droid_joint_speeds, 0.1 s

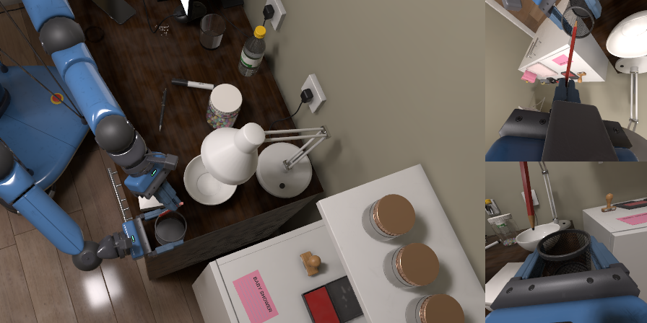R joints 18 36 34 97 -64 70, 744 -223 73, 71 70 -4, 70 -71 0, 81. L joints -38 56 58 -16 -72 -148, 728 -209 263, 68 -19 -70, 13 98 -14, 6. Torso joints 580. Camera 820 -470 1384, 1 35 -94, 91 39 16

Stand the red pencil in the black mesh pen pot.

[0.00, -0.01, 0.02, 0.00, 0.00, 0.01, 0.20, 0.02, 0.38, -0.81, 0.00, 0.47, -0.31, 1.00, 0.000]
